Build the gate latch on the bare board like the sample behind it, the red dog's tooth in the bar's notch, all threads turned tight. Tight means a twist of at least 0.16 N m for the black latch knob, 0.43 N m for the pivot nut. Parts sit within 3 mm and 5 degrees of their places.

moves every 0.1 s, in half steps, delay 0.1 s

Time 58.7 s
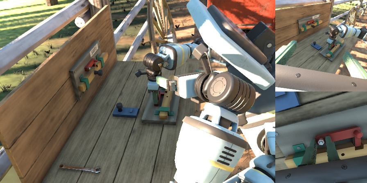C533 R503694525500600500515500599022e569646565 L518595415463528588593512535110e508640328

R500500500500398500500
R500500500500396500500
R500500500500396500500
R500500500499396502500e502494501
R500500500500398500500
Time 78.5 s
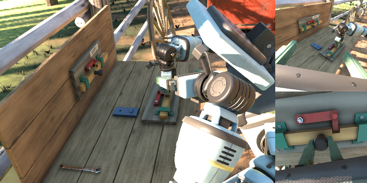C533 R518687534499600501521500598030e585643572 L518595415463528588593512535110e508640328

R501502498500608500500
R503502500498606499500
R503502500498606499500
R501502498500608500500
R501502498500608500500e502496501
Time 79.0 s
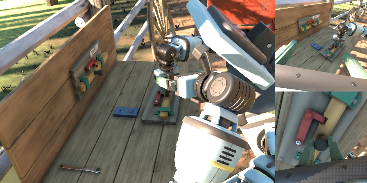C533 R518687534499600501594501534030e585643572 L518595415463528588593512535110e508640328

R501502498500606500500
R500502500500596500500
R500502500500580500500
R500502500500548500500
hold
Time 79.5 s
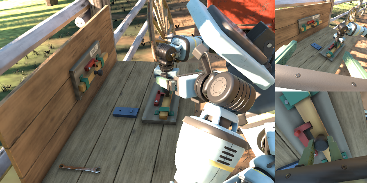C533 R518687533499600501587501451030e584643572 L518595415463528588593512535110e508640328

hold
hold
R500502500500502500511
R500502500500498500500
R500502500500468500500
R500500500500434500500
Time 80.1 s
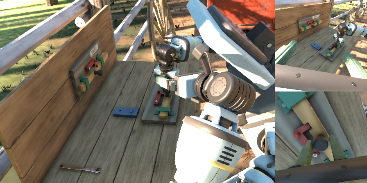C533 R518687533499600500586501449041e584643572 L518595415463528588593512535110e508640328

R500498500500410500500e500494500
R500498500500398500500
R500500500500394500500
R500502500500392500500
R500500500500392500500
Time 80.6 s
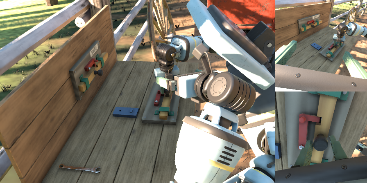C533 R518687533499600500596500527041e585643572 L518595415463528588593512535110e508640328

R500498500502392501500e502494501
R500500500502392501500
R500500500500392500500
R500500500500392500500
R500500500500392500500
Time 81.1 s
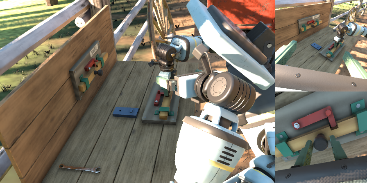C533 R518687533499600500517500599041e585643572 L518595415463528588593512535110e508640328

R500500500501392498500e502496501
R500500500501392498500
R500498500500392500500
R500500500500392500500
R500500500500392500500
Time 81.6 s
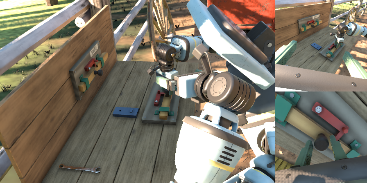C533 R518687533499600501432499573041e584643572 L518595415463528588593512535110e508640328

R500500500500392500500e502496501
R500500500500392500500
R500498500500392500500
R500500500501392498500
R500500500501392498500
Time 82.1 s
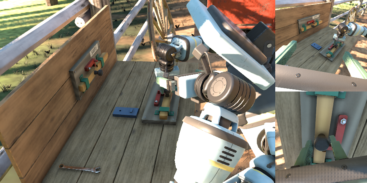C533 R518687533499600500402499481041e585643572 L518595415463528588593512535110e508640328

R500500500500392500500e500494500
R500500500500392500500
R500500500500392500500
R500500500500394500500
R500500500501404498500
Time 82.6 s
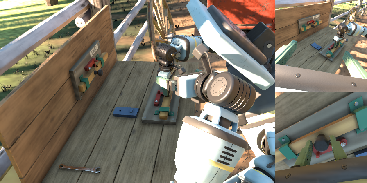C533 R518687533499600501465500406041e585643572 L518595415463528588593512535110e508640328

R500500500501420498486
R500500500500452500500
R500500500500486500500
R500500500500530500500e502492501
R500500500500566500500
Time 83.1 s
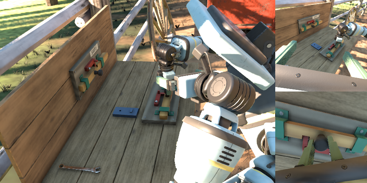C533 R518687533499600501521501402030e584643572 L518595415463528588593512535110e508640328

R500500500500590500496
R500500500500602500500
R500500500500606500500
R500500500499608502500
R502500501499608502500e506494502
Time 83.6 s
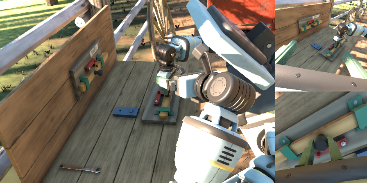C533 R518687533500600501443500418030e584643572 L518595415463528588593512535110e508640328

R502500501500608500500
R500500500500608500500
R500500500500608500500
R500500500500608500500
R500500500500608500500e502496501
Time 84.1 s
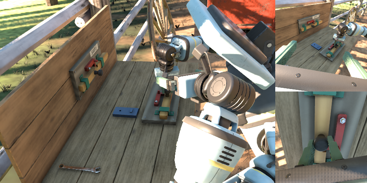C533 R518687533499600500400499505030e584643572 L518595415463528588593512535110e508640328

R500500500500608500500
R502500501500608500500
R503500500500608500500
R503500500500608500500
R503500500500608500500e500496500
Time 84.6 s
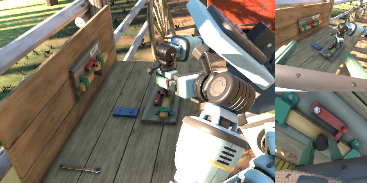C533 R518687534499600500452499587030e585643572 L518595415463528588593512535110e508640328

R501502498500608500500
R501502498498606499500
R501502498498606499500
R501502498501608498500
R501502498501608498500e496498499
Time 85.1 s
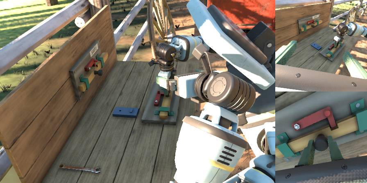C533 R518687534499600500557501582030e585643572 L518595415463528588593512535110e508640328

R503502500500608500500
R503500500500608500500
R503500500498608499500
R501502498498606499500e500496500
R501500498500596500500
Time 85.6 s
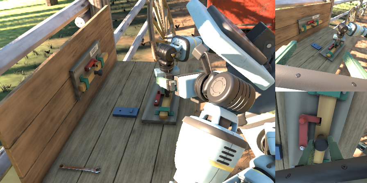C533 R518687534499600500600501505030e585643572 L518595415463529588593512535110e508640328

R501500498500582500500
R500500500498548499500
R500500500498516499500
hold
hold
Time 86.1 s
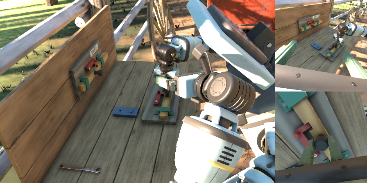C533 R518687533499600500586501449030e585643572 L518595415463528588593512535110e508640328

R500500500500502500511
R500500500500498500500
R500500500500468500500
R500500500500434500500
R500500500500412500500
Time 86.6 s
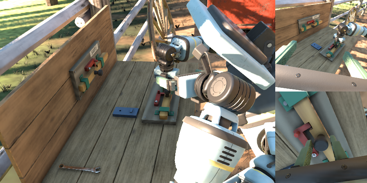C533 R518687533499600500590501457041e585643572 L518595415463528588593512535110e508640328

R500500500500400500500e502494501
R500500500502394501500
R500500500502392501500
R500500500501390498500
R500500500501392498500
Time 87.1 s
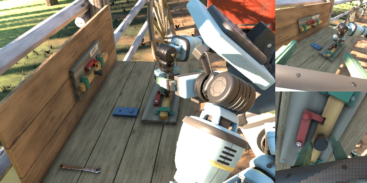C533 R518687533499600501583500555041e584643572 L518595415463528588593512535110e508640328

R500500500500392500500e502496501
R500500500500392500500
R500500500500392500500
R500500500500392500500
R500500500500392500500
